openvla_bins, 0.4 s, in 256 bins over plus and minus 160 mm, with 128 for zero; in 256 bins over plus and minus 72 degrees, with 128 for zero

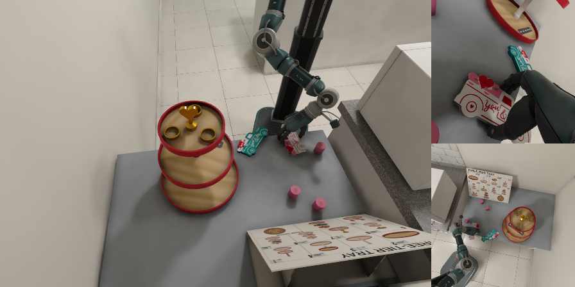R 323 -23 994, 2 57 82, -97 20 -12, 69, tips 15 2 124, 24 86 126, 6 86 125, -10 43 55, -22 42 50. Base. Camera 1579, -3 -58 -81

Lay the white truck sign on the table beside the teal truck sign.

128 128 128 128 128 128 214 128 127 128 128 134 127 129 133 128 128 126 132 128 126 131 128 128 128
